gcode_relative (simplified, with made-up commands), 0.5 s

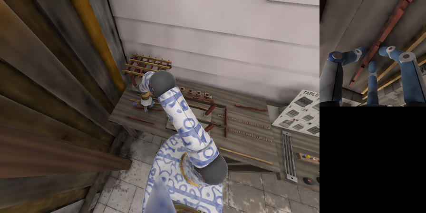R 394 395 29, 0 0 -100, 99 16 0, 29, tips 0 -23 147, 20 11 147, -20 11 146. Base. Camera 3 170 824, 47 14 -87, 29 -96 0

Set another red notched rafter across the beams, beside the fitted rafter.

G91 G1 X0.1 Y0.1 Z-1.0 A0.0 B0.0 C0.0 S19.8
M100 (thumb) 0.0 5.1 0.0
M100 (index) -4.2 -3.0 0.0
M100 (middle) 4.1 -2.1 0.0
